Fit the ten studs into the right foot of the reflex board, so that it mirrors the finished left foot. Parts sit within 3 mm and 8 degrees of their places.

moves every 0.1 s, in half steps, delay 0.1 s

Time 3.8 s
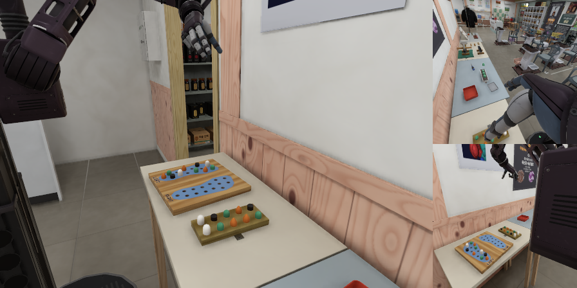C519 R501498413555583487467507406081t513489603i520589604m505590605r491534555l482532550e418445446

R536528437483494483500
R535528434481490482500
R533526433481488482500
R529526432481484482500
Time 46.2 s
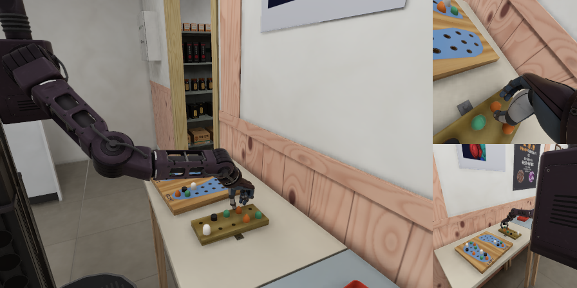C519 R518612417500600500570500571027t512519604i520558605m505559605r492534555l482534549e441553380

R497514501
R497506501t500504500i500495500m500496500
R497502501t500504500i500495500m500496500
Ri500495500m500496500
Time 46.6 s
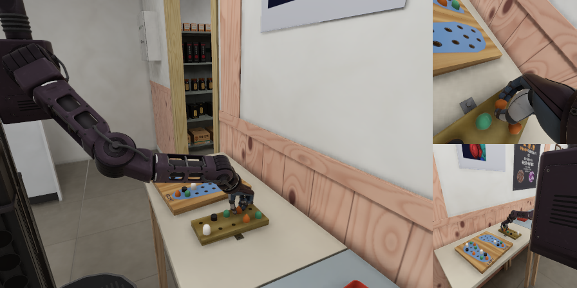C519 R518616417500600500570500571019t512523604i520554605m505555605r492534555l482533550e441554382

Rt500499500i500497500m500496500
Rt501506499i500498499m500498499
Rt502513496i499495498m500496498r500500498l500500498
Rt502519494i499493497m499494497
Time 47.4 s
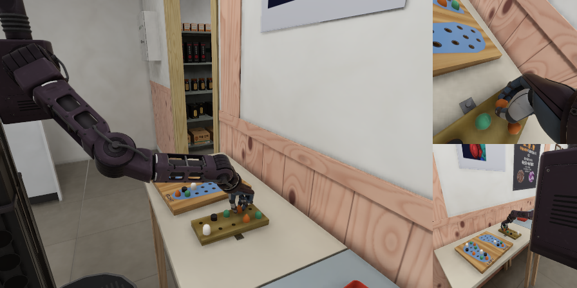C519 R518614417500600500570500571014t513526604i520551605m504553605r492534552l483533547e441554381

R491438507500502500500r500500498l500500498
R481444523
R467462539500504500500r500500498l500500498
R449480558500506500500
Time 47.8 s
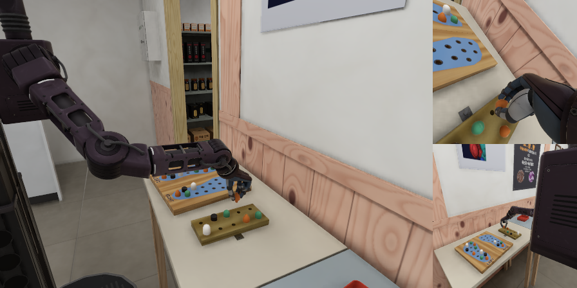C519 R515604420500600500571500571014t513525604i520551605m504553605r492534550l482533545e440552376

R438494571500508500500
R433500578502508501500r500501498l500501499
R433502578502508501500
R437502573500508500500
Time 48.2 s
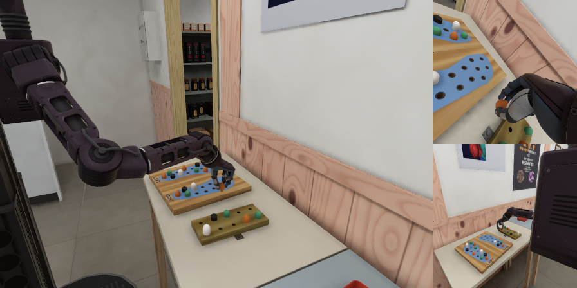C519 R501603436500600500575500566014t513525604i520551605m504553605r492535548l482534544e434557376

R444504565500506500500
R455506552
R467506537
R482502521
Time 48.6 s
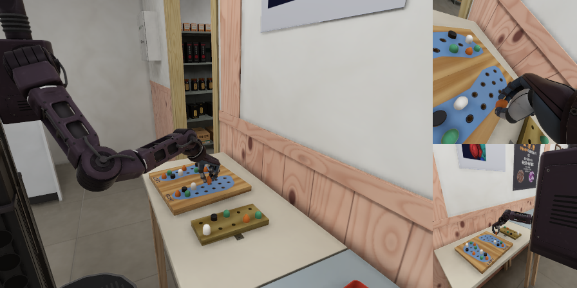C519 R491604447500600500577500564014t513525604i520551605m504553605r492535548l482534543e431563380

R490500509t500516495r499501499l500501499
R495500507
R497500503500502500500
hold
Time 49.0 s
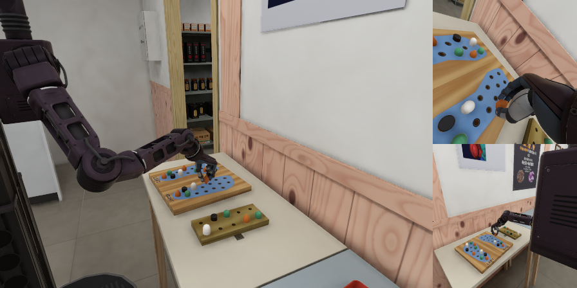C519 R490604448500600500577500564014t511525604i520551605m504553605r491535547l482535543e431563381

R497498501500500500500
hold
hold
R499508502t503520493i499490497m500490496r500501500
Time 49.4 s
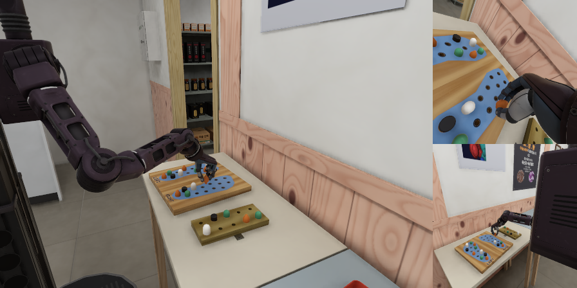C519 R490604449500600500577500563014t511525604i519551605m504553605r491536547l482535543e431563381

R499518502t503525490i498488495m500487494
R497528501t504526489i498487495
R497530501t504526489i498486495m500486494
R497526501m500486493
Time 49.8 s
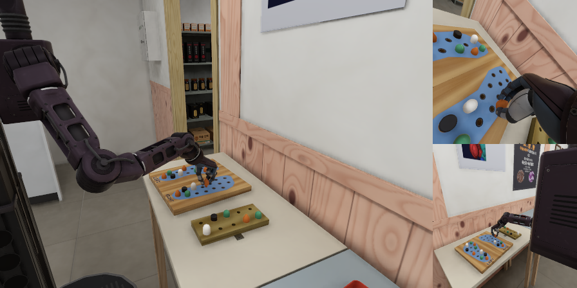C519 R490608449500600500577500563013t511526604i520550605m504553605r491536547l482535543e430564382

R497522501
R497518501
R498516499t504526489
R498518499
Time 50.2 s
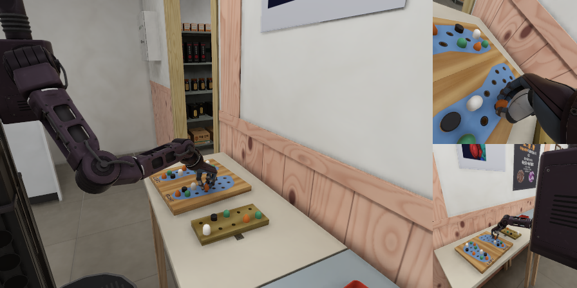C519 R490613449500600500577500563012t511526604i521549605m505553605r491536547l482535543e429565383

R498524499
R498528499
R499528497
R499532497
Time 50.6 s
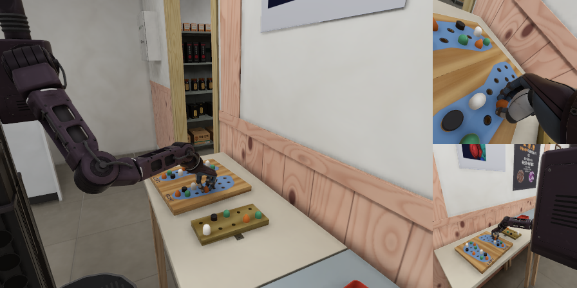C519 R490615449501600501577499563012t512526604i521548605m505552604r491536547l482535543e428566383

R499536497
hold
hold
R498520499t503521492i497491496m500490496
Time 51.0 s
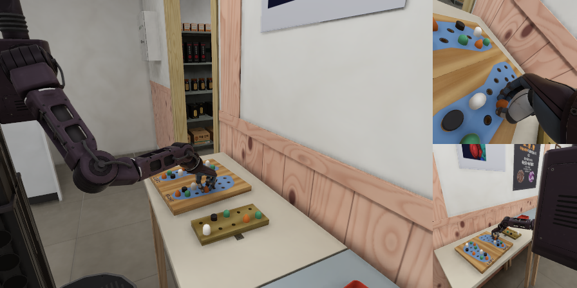C519 R490615449501600501577498563012t511526604i521548605m505552604r491536547l482535543e428566384

R500504500t501507498i499497499m500497499
R500498500t500499500i500501500m500501500
R499494502t500497500i501503500m500503500
R497486501t500496500i500505500m500505500
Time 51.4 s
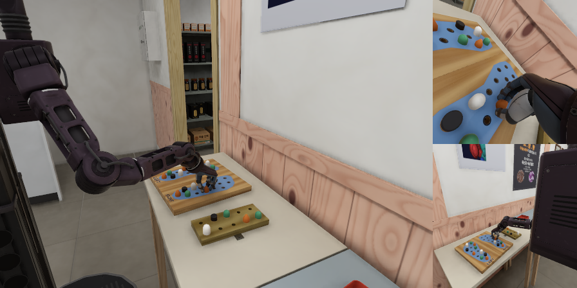C519 R490615449500600500577500563016t511523604i522550605m505554605r491536547l482535543e428566383

R497476501t501495500i500510500m500507500r500498502l500499503
R499462497t501497500i499508500m500504500r500499502
R502452494i499505500r500498506l500498505
R509458480r500499504l500499502
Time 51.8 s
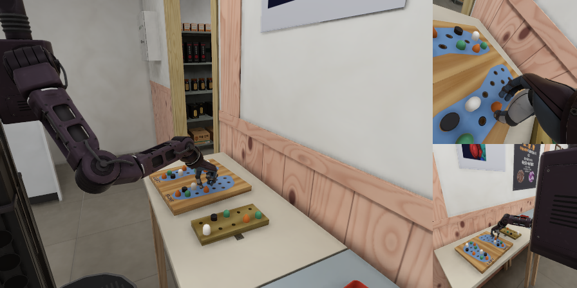C519 R490609448500600500577500563027t512519604i521558605m505559605r491535549l481534545e429565382

R518470462i499500500
R528484440t500501501m501500501r500500502l501500501
R537496422
R541500413r500500502
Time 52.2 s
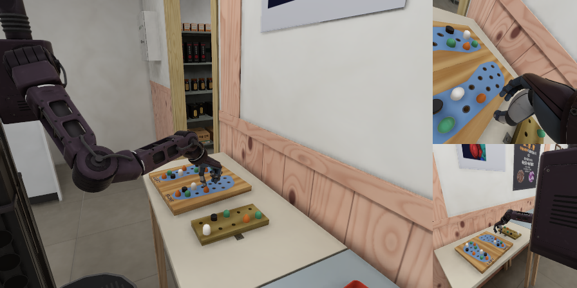C519 R495604438500600500577500563027t512519604i520559605m505559605r491534553l482533547e431560376

R541500413r500500502l500500501
R539502418l500500501
R535502428l500500501
R528502442l500500501
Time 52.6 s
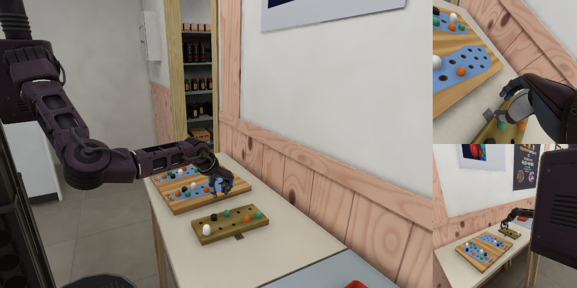C519 R504604420500600500577500563026t512520605i520559605m506559606r491534555l482533549e432553367

R520504458l500500501
R511502476
R503500491
hold
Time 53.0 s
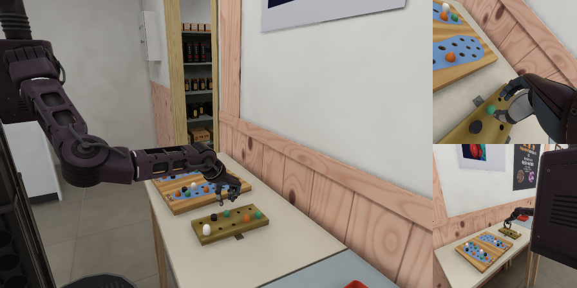C519 R508605412500600500577500563026t512520605i520559605m506559606r491534555l482533550e433550365

hold
hold
R497510501
R497524501
R499534502
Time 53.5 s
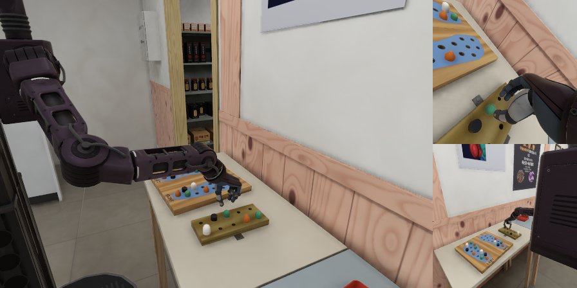C519 R508607412500600500577500563026t512520605i520559605m506559606r491534555l482533550e433551366

R499538502
R497534501
R497526501t500506500i500496501m500494500
R499514502
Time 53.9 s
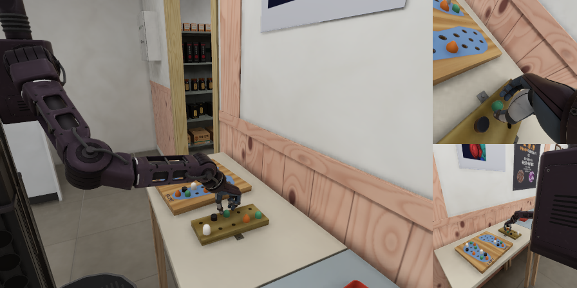C519 R508613412500600500577500563026t512520605i520559605m506559606r491534555l482533550e433553368

R499508502t500506500i500495500m500494500
Rt500506500i500493500m500494500
Rt500501500i500493500m500494500
R497500501t500503499i500498499m500498499
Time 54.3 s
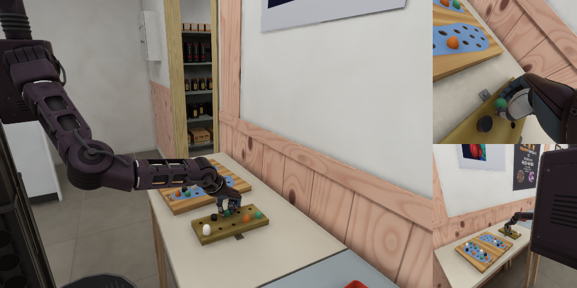C519 R508616412500600500577500563015t512525605i520553606m506553606r491534555l482533550e433554369

Rt501510497i499497498m499497498
Rt502519494i499496498m499495497r500500497l501500498
Rt502521492i498492497m499492496
R497498501t502519493i498491497m500491496
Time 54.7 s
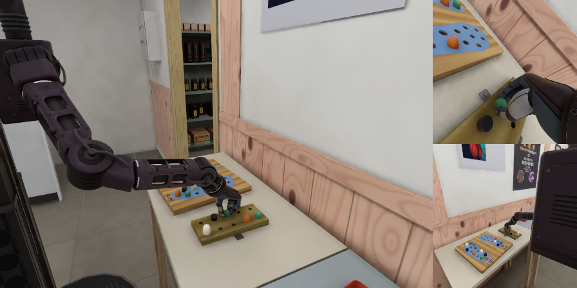C519 R508616412500600500577500563013t512527605i520553606m505552606r491534554l482533549e433554369

R497488501i498490497r500500498l501500498
R499474502m500490496r500500498
R498452506r500500498l501500498
R495438513
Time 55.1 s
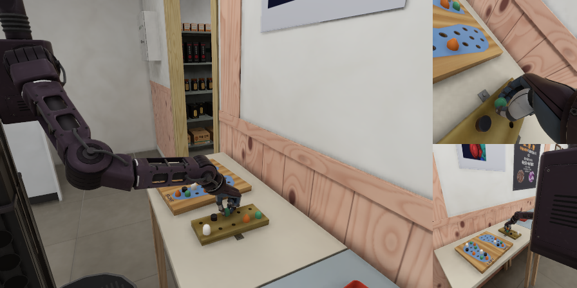C519 R508613412500600500577500563012t512528604i520553606m505552606r492534552l483533547e433553368

R490446528r500500498l500500498
R485462548500502500500
R480482572500504500500
R476494589500506500500r500501498l500501499
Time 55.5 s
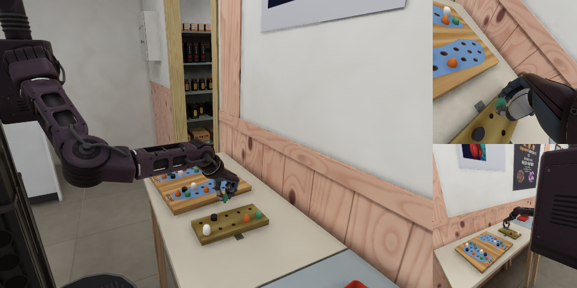C519 R506603418500600500578500563012t512528604i520553606m505552606r492534550l482533545e433551366

R470500598500506500500
R470500598500506500500
R470500598500506500500
R471502596500506500500
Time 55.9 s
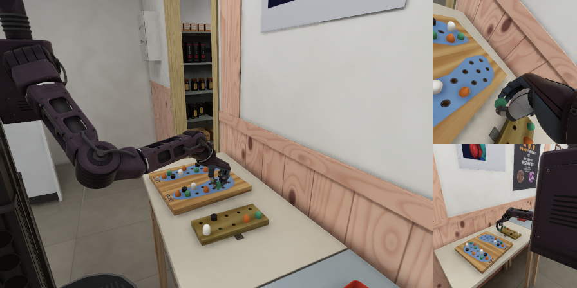C519 R500602439500600500581500559012t512528604i520553606m505552606r492535548l482534544e434560380

R473504590500504500500
R477504581500504500500
R480504565
R483504545
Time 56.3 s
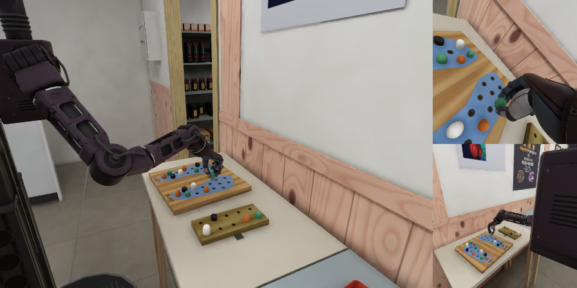C519 R495603458500600500583500556012t512528604i520553606m505552606r492535548l482534544e434565393

R490502526
R495502513
hold
hold
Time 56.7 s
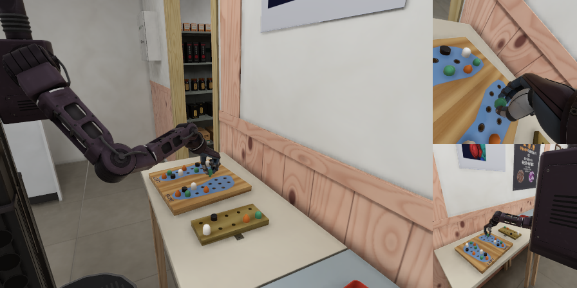C519 R494604462500600500583500556012t512528604i520553606m505552606r492535548l482534544e434565395

R497498501
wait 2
R498508499t503524490i498485494m499486493r500501499l500501499
R496516499t503526489i497484494
R496524499t503527488m499485492
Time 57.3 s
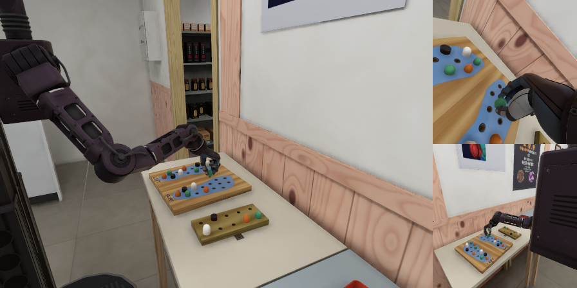C519 R494605462500600500583500556011t512528604i521552605m505551606r492535548l482534543e434566395

R498528499m500487493r499501499
R497526501
R497520501
R498516499
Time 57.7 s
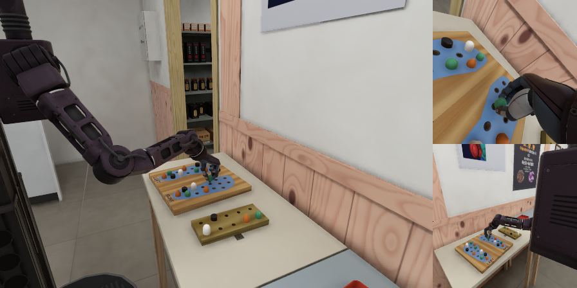C519 R493611462500600500583500556011t512528604i519553606m504551605r491536547l482535543e433567396

R498516499
R498520499
R496526500
R496526499
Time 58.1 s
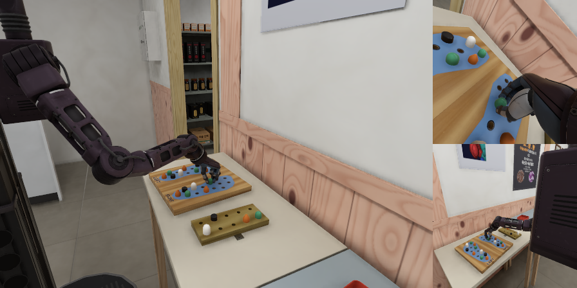C519 R494615462500600500583500556011t512528604i519553606m504551605r491536547l482535543e432568397

R496528499
R496532499
R496534499
R497536497
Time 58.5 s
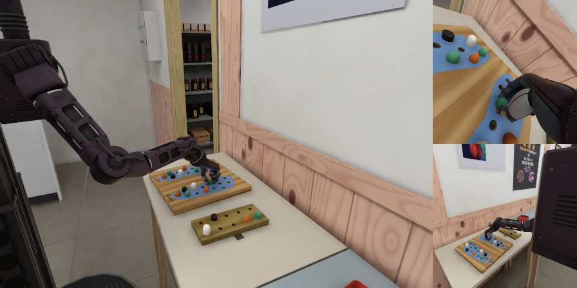C519 R493615462502600501583498556011t512528604i519552605m504551605r491536547l482535543e431568397

hold
hold
R498518499t502515495i499492498m501493497
R497504501t500501500i500499500m500499500
R499498502t500498500i500502500m500502500
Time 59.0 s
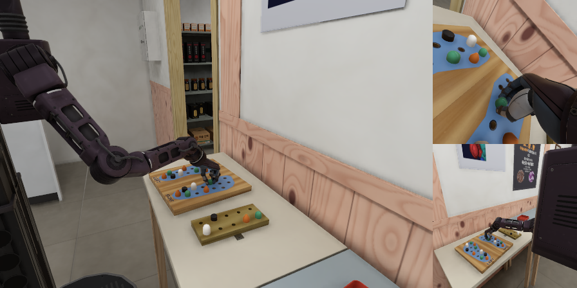C519 R493615462501600500583499556012t512528604i520553606m504552605r491536547l482535543e432568397

R499494502t500496500i499504500m499504500
R497486501t500493499i499507499m500508500r500500501l500500501
R497476501t501492499m501507500r501497503l501498502
R498462499500502500500t501495500i501502500m501504500r500498505l500498504
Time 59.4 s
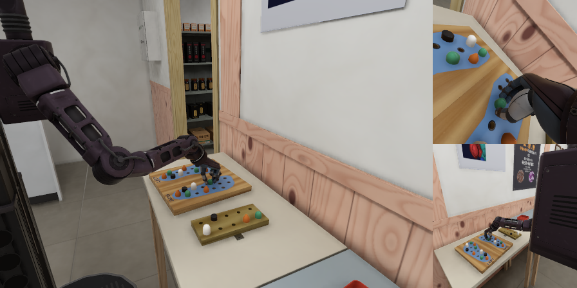C519 R494614462500600500583500556020t512524604i519557606m504555605r491536547l482535543e432568397

R502452494500504500500t501499500m501501500r500499503l500499503
R509458482498510499500r500500502l500500502
R517472466500516500500r500501503l500501503
R526486448500524500500
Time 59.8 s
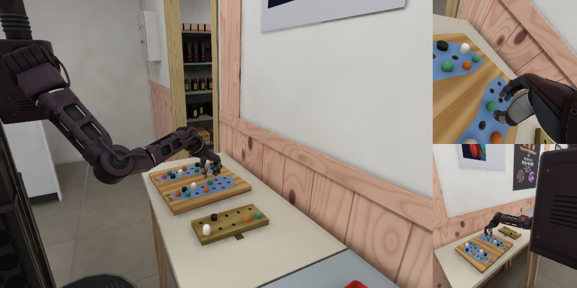C519 R495605459500600499586500552027t513520604i520559605m505559605r492534551l482533546e433566394

R533494433500530500500r500501503
R536498424500534500500r500500502
R537500422500534500500
R537500422498534499500
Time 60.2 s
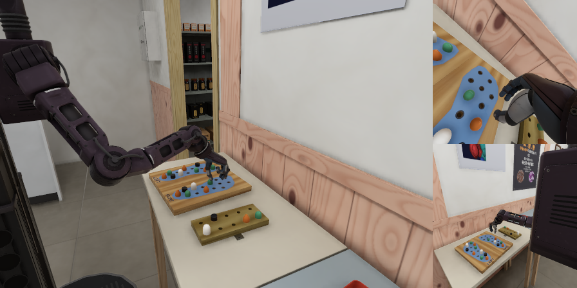C519 R501604447500600500594500535026t513520604i520559605m505559605r492535554l481534549e433565390

R537500422498536499500r500499501l501499500
R537498422498536499500
R537498422499536497500
R538500425501534498500l500500501
